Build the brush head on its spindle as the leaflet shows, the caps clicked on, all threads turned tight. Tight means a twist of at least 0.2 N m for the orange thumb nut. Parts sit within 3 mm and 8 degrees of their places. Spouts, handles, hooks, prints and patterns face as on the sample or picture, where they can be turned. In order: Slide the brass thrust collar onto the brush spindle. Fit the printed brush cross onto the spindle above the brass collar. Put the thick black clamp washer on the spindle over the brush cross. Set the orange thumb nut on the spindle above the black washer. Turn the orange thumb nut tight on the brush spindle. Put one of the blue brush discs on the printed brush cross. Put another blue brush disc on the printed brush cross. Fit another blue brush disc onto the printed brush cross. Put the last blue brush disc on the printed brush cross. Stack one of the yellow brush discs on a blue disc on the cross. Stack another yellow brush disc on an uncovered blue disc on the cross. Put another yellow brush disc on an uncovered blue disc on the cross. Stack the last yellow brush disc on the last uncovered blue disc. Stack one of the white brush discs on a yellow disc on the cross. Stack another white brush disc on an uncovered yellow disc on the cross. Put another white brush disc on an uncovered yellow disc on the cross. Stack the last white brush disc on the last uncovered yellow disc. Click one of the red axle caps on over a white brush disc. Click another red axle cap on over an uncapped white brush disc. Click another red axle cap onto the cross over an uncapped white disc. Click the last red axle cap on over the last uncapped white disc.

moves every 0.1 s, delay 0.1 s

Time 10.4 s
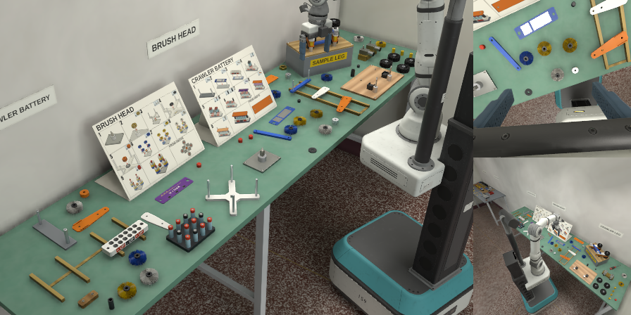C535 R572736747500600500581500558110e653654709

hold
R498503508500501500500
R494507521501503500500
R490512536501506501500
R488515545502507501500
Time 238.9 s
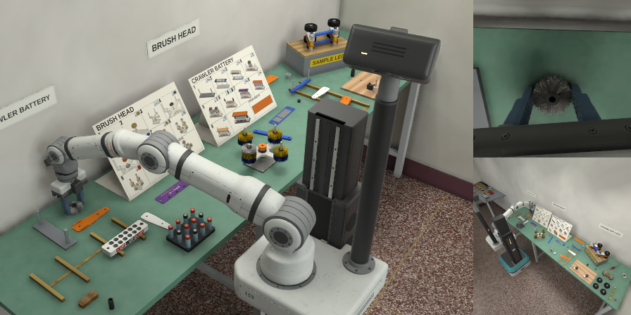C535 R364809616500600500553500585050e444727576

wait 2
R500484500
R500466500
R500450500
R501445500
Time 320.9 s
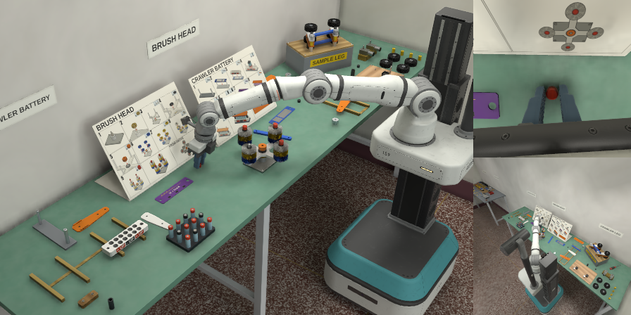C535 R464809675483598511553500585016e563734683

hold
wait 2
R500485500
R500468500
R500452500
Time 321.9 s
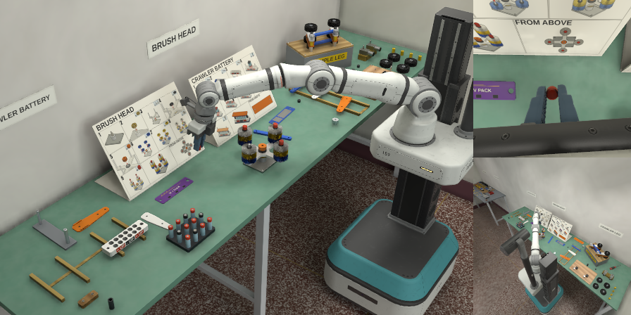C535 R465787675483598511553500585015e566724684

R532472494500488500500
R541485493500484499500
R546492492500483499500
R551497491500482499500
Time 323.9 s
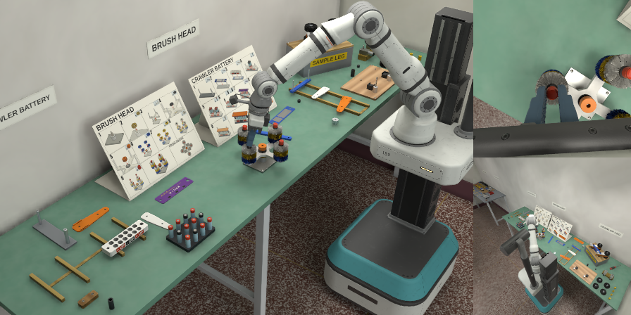C535 R509780666480598501504500600015e598676684

hold
hold
R500503500
R500505500
R500507500
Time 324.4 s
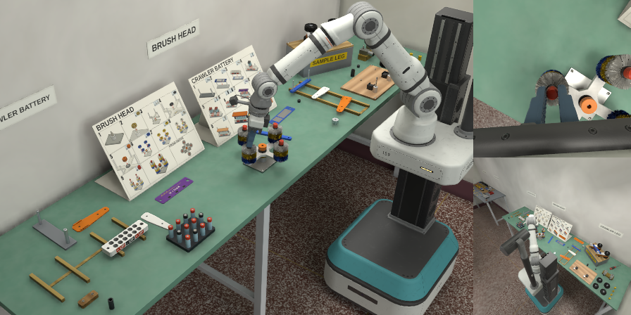C535 R509781666480598501504500600015e598677684

R500509500
R500512500
R500515500
R500516500
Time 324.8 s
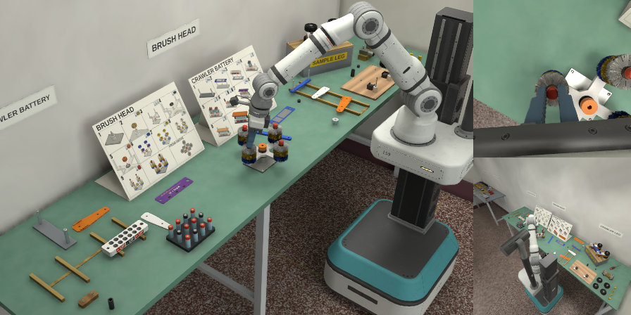C535 R509781666479598501504500600015e597677684

R500517500
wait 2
R500514500
R500510500
R500506500
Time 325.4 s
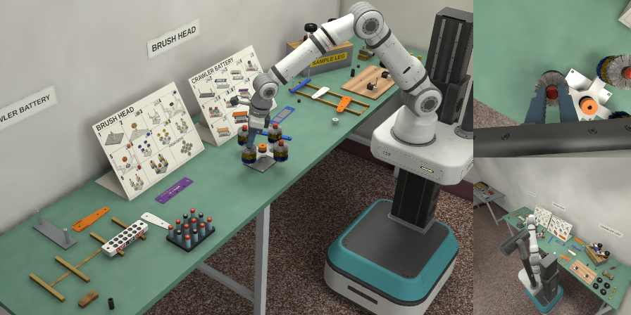C535 R509781666479598501504500600015e598677684

R500503500
R500500500
R500498500
hold
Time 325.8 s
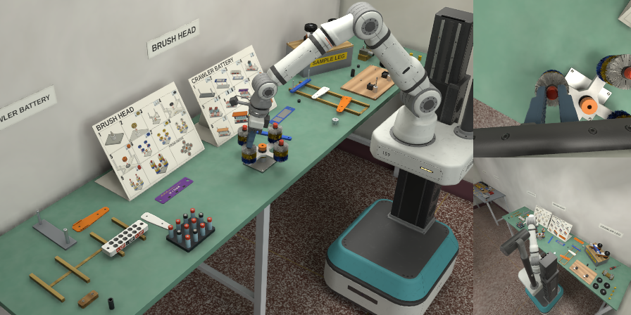C535 R509781666480598501504500600015e598677684

hold
R500498500500500500512
hold
hold
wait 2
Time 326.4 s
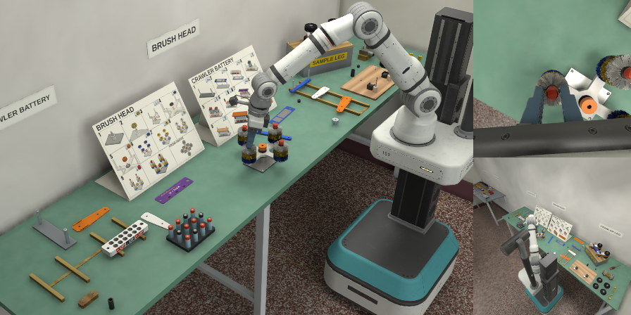C535 R509781666480598501504500600027e598677684

hold
R501494500
R501482500
R503470498500500500532
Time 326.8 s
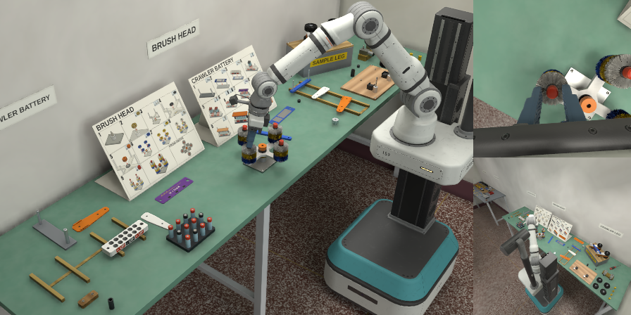C535 R509779666480598501504500600027e598676684

R508462494
R511464491
R511471491
R508483493
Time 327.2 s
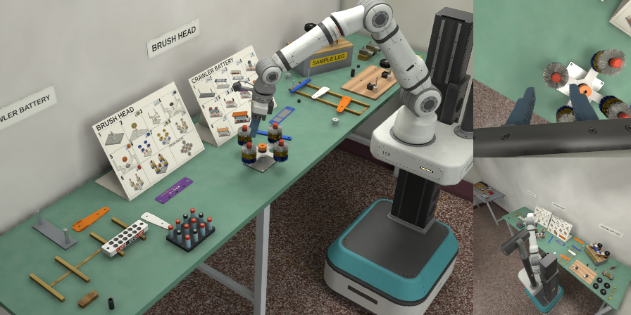C535 R512765664480598501504500600052e605671685

R504493497
hold
hold
R500500500
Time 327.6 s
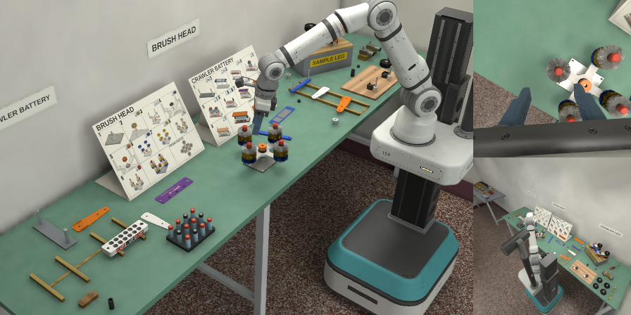C535 R514762663480598501504500600059e608670685

hold
hold
hold
hold
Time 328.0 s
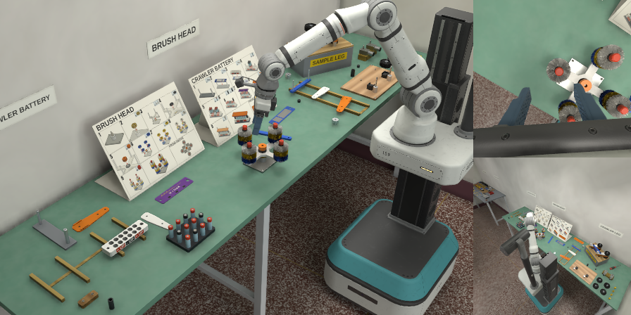C535 R514762663480598501504500600059e607670685

hold
hold
hold
hold
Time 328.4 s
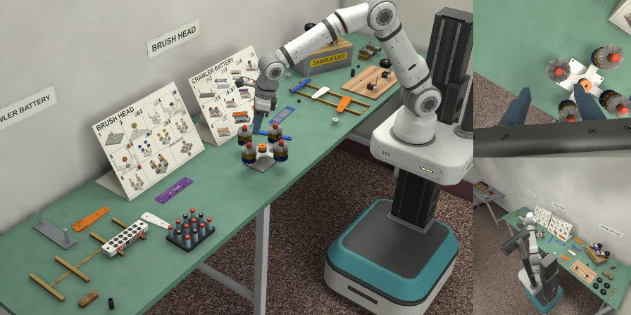C535 R514762663480598501504500600059e607670685

done
